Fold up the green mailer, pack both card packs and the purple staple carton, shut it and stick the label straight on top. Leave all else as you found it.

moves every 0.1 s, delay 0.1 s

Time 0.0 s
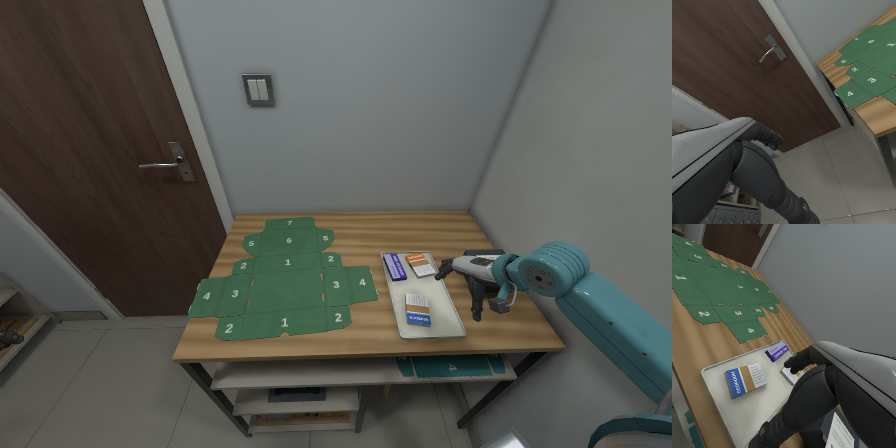C539 R569623339500600500463500593096t515488623i521606624m504606625e613590256 L365607292500600500537500407096t515512623i521394624m504394625e389596210 E478539

hold
R494499504500499500500 L504500506500501500500
R484497510499497500500 L511500516499502500500
R473495518499496499500 L519501527498504499500
R465493523499494499500 L524502536498505499500
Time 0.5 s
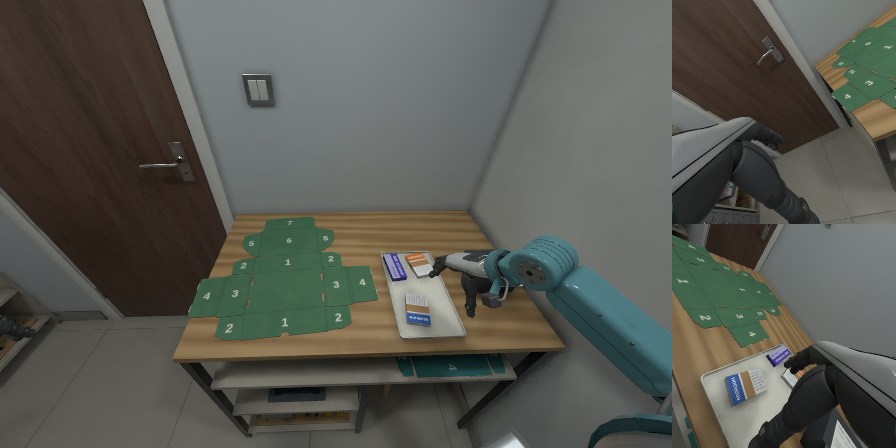C539 R564622342500600499461501592096t515488623i521606624m504606625e613590260 L368607297500600499535499406096t515512623i521394624m504394625e389596213 E478539

R461492526499493499500 L527501540498506499500
R459492526499493500500 L527501540498506500500
R459492526499494500500 L528501540498506500500
R459492526499494500500e466507541 L528501540498506499500
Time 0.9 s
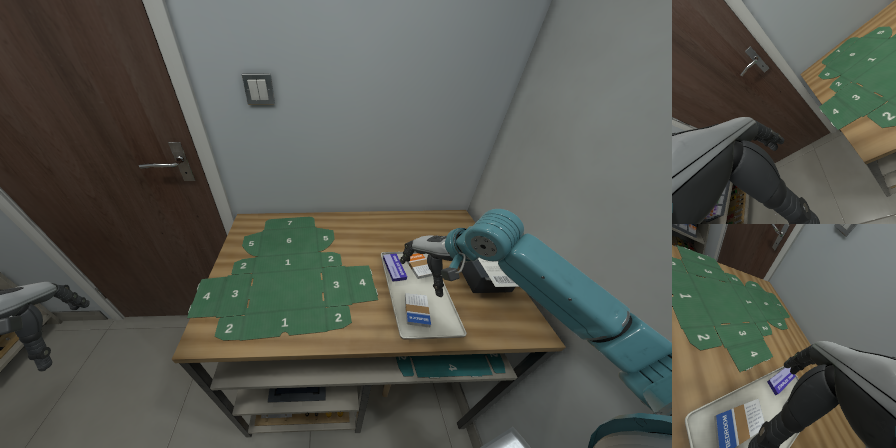C539 R548619353502600497452503588096t515488623i521606624m504606625e607589279 L379608313501600495527495404096t515512623i521394624m504394625e392594228 E478539

R459491526499493500500e462507538 L527500540498507499500
R458491526499493500500 L527501540499507499500
R459491526499493499500 L527501540499506500500
R459492526500493499500 L527501539498505500500
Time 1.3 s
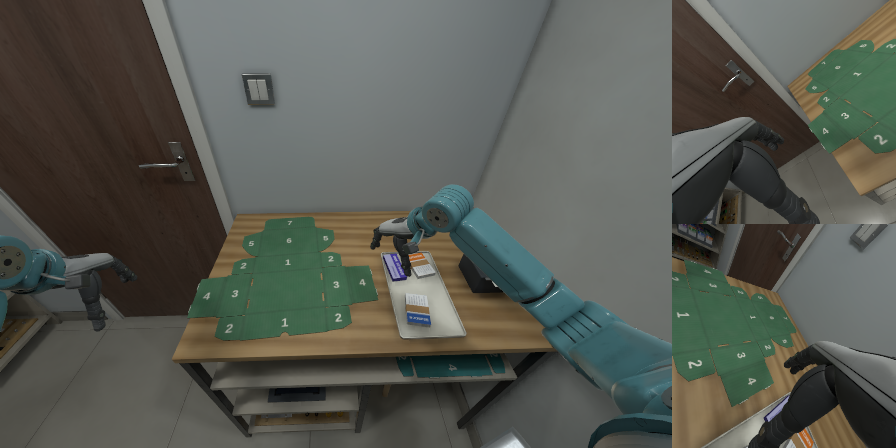C539 R531616364504600495444506583096t515488623i521606624m504606625e592591296 L391608329501600492518492402096t515512623i521394624m504394625e397591244 E478539

R459492526500493500500 L523500533499505500500
R459492526499494500500 L517500524499504499500
R459491525499494499500 L510500513
R459491525499493499500 L504500505500501500500
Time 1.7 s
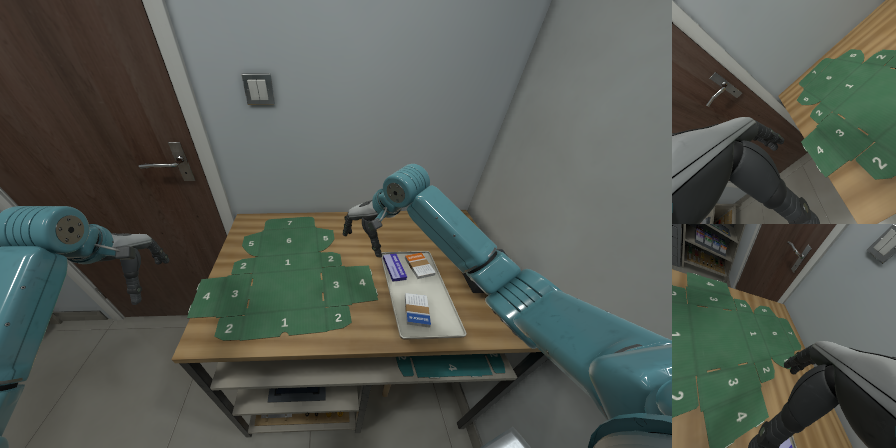C539 R514613375505600494437508577096t515488623i521606624m504606625e575589309 L400608342501599489512489401096t515512623i521394624m504394625e403586256 E478539

R460492525500493500500
R461493525500494500500 L499500500
R467494521500495500500
R476495515500496500500
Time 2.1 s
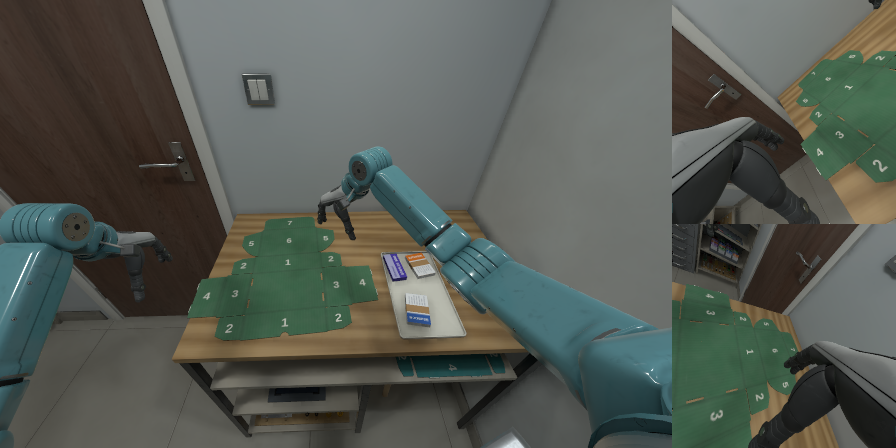C539 R498609385507599493430510570096t515488623i521606624m504606625e557580318 L400608342501599489511489401096t515512623i521394624m504394625e404585257 E478539

R486497509
hold
R499500501500500500500
hold
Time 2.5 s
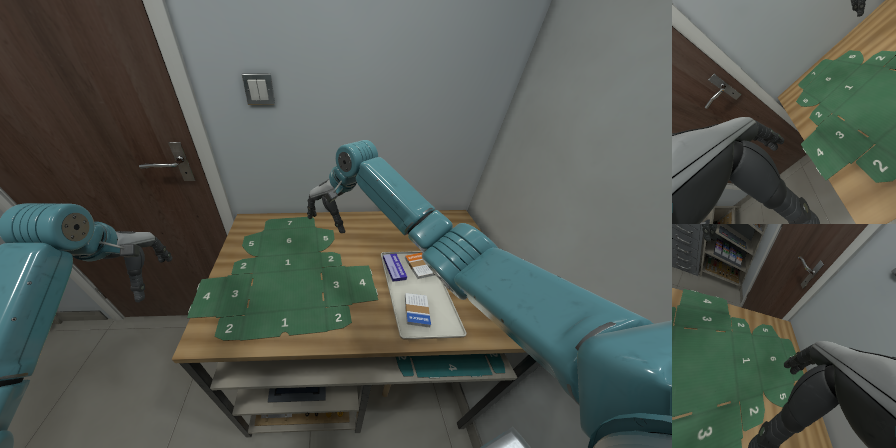C539 R493608388508599493428510568096t515488623i521606624m504606625e549575321 L400608342501599489511489401096t515512623i521394624m504394625e404585257 E478539

hold
B500501499
B501508490
B502520474
B503533457
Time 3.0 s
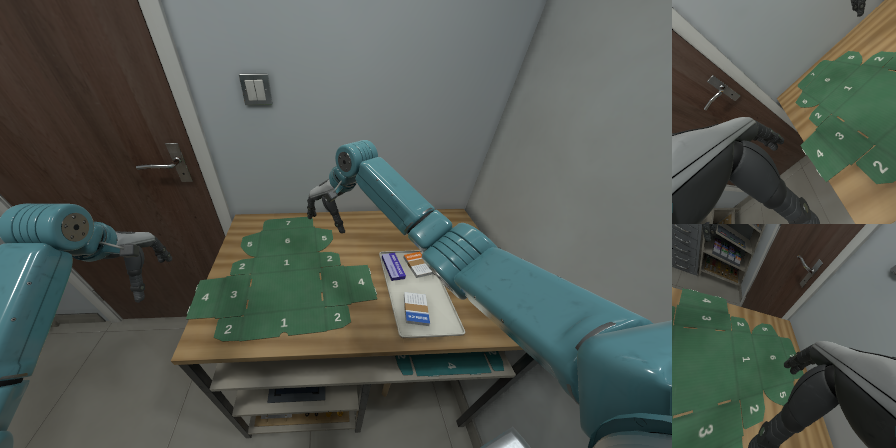C539 R492608388507599493428510568096t515488623i521606624m504606625e548575322 L400608342501599489511489401096t515512623i521394624m504394625e404585256 E478539

R498500499 B505543445
B506549437
B507552433
B507550435
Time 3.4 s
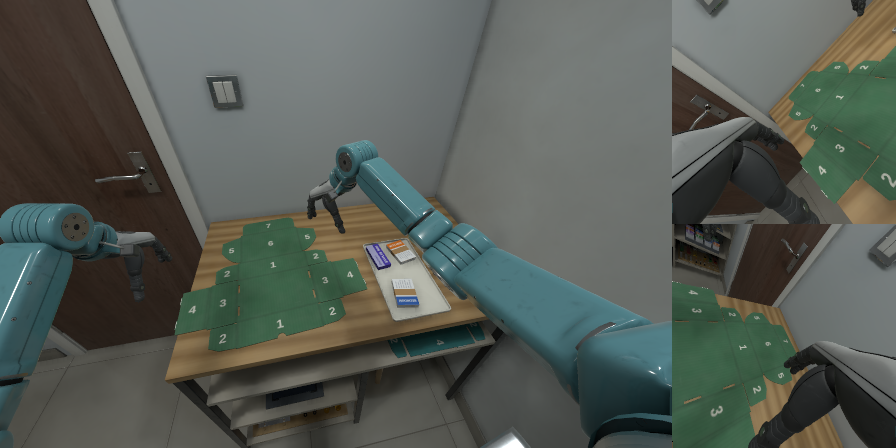C539 R493608388507599493428510568096t515488623i521606624m504606625e549575323 L400608342501599489511489401096t515512623i521394624m504394625e406585256 E478539

B506544443
B504534455
B502523470
B501510486
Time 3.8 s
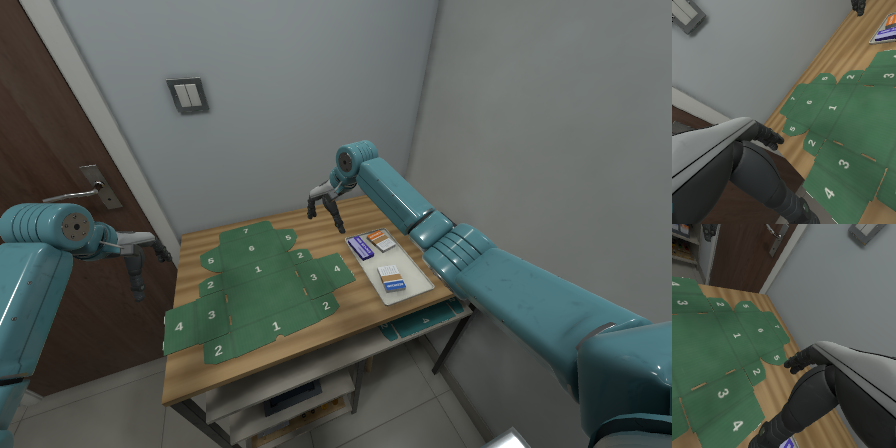C539 R493608388507599493428510568096t515488623i521606624m504606625e549575322 L400608342501599489511489401096t515512623i521394624m504394625e405585257 E478539

hold
hold
hold
hold
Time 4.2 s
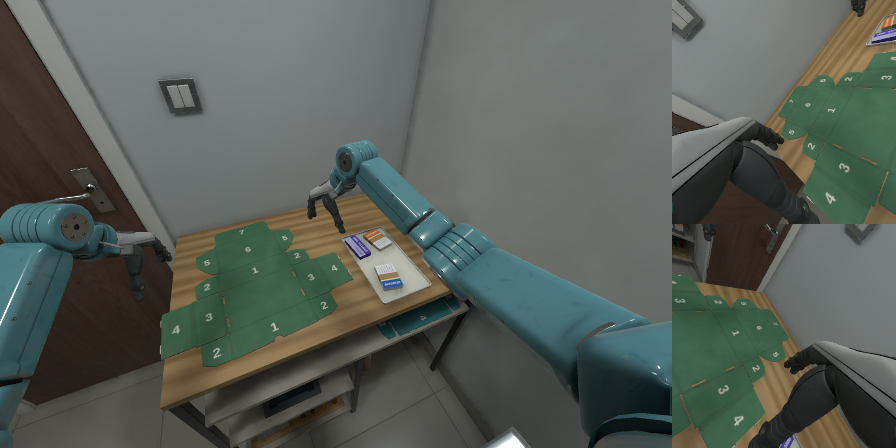C539 R493608388507599493428510568096t515488623i521606624m504606625e549575321 L400608342501599489511489401096t515512623i521394624m504394625e404585257 E478539

hold
hold
hold
R500502500 L500502500
R500509500e498510500 L500509500e500509501
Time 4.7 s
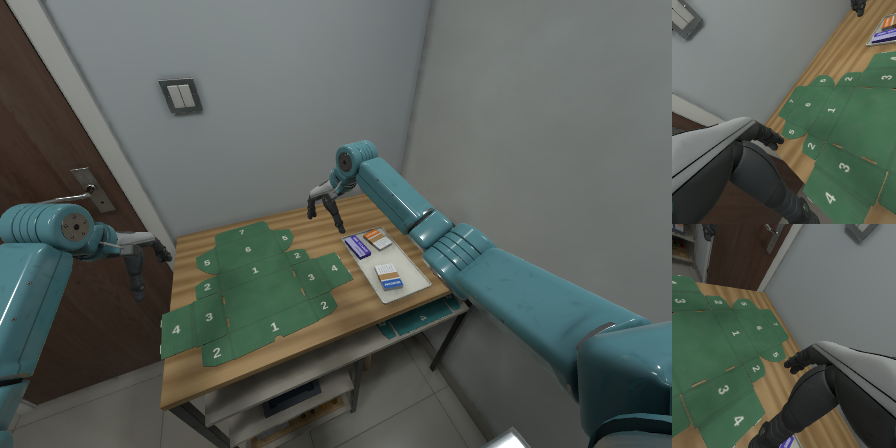C539 R493608388507599493428510568096t515488623i521606624m504606625e549575321 L400608342501599489511489401096t515512623i521394624m504394625e404585257 E478539

R500518500e497522501 L500518500e500519502
R500526500e498529501 L500525501e499526502
R500527501e499529501 L499527501e499527501
R500523501500500500500e499526502 L499523500e499525502
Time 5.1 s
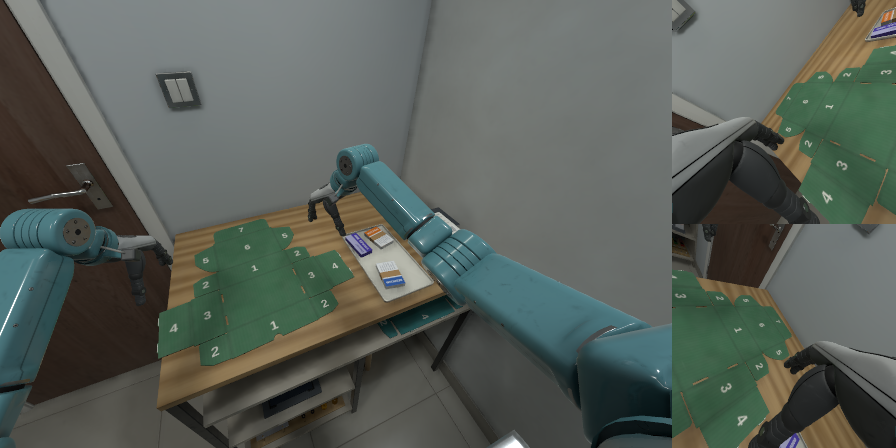C539 R493610387508599492428511568096t515488623i521606624m504606625e549577319 L401610341501599489511489401096t515512623i521394624m504394625e405586256 E478539

R500520500e500525503 L500520500500500500500e498524502
R500519500e500526503 L500519500e497523503
R501519500e501527503 L500519500e497524503
R500514500e501525504 L500514500e497523504
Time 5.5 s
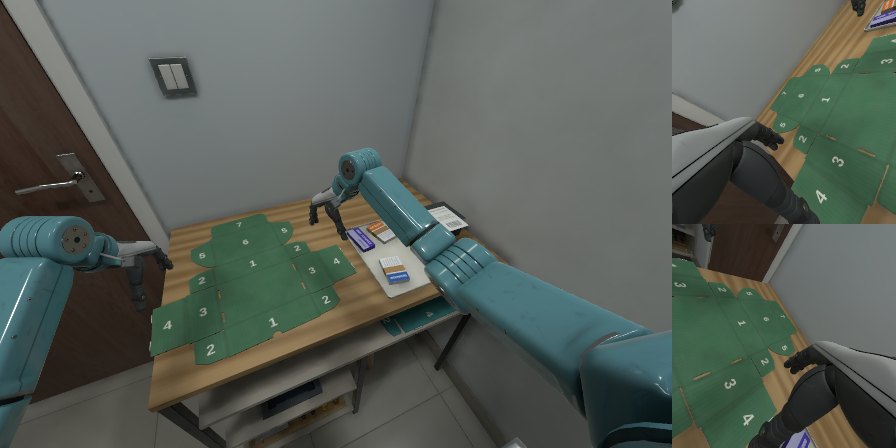C539 R494611384508599492428511568096t515488623i521606624m504606625e550580317 L402611338501599489511489401096t515512623i521394624m504394625e405588253 E478539

Re500517504 Le497516504
R500500500 L500500500
hold
R500500499 L501500499
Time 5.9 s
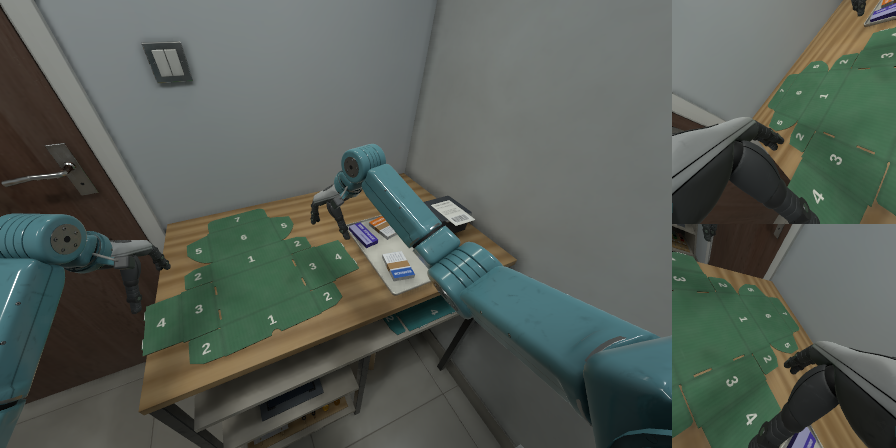C539 R495608381508599492428511568096t515488623i521606624m504606625e551581316 L403608335501599489511489401096t515512623i521394624m504394625e405588252 E478539

hold
hold
E505501
L500500500 E526504
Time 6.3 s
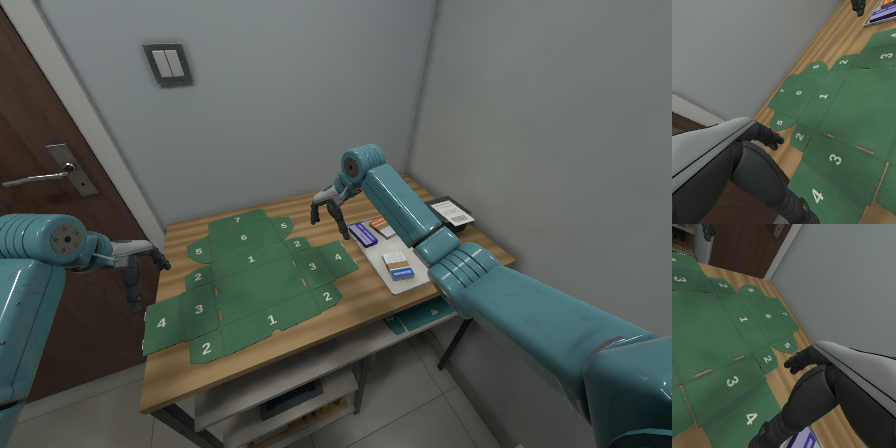C539 R495608381508599492428511568096t515488623i521606624m504606625e551581316 L403608335501599489511489401096t515512623i521394624m504394625e405589252 E478539

E553508
E572511
E571511
E549508
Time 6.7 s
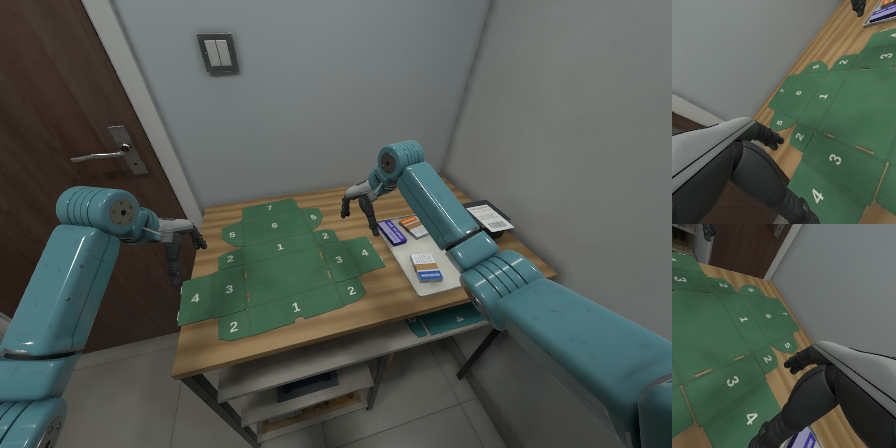C540 R521607380506599491441511580096t515488623i521606624m504606625e565580306 L422607351499599489494489401096t515512623i521394624m504394625e410588269 E488541

hold
hold
hold
hold
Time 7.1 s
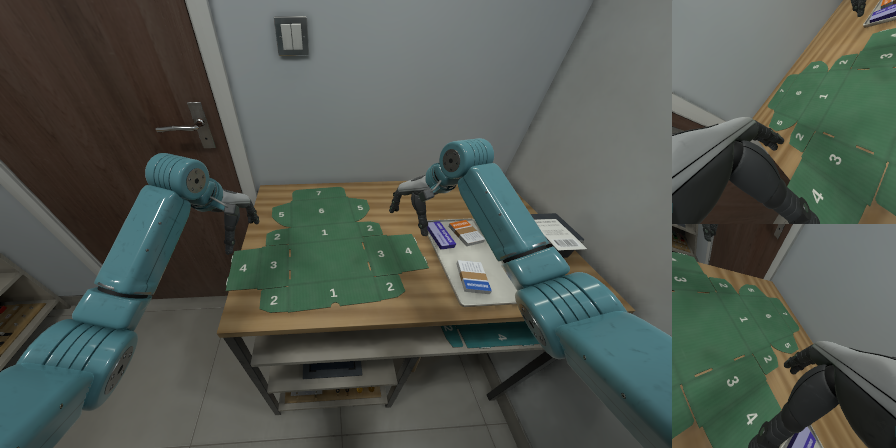C542 R546607374505599490455511589096t515488623i521606624m504606625e577580294 L444607362497599489477489403096t515512623i521394624m504394625e418587283 E498542

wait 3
Ri499500500m500493500
Ri497500500m500467494
Ri495500500m501445473
Ri495500500m502449457
